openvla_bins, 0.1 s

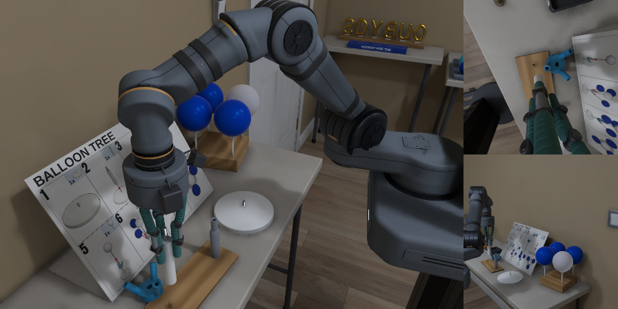R -120 177 680, 0 85 53, -100 0 1, 21. Base. Camera 1440, -1 -85 -53

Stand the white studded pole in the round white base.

131 115 141 128 115 119 25 128 128 128
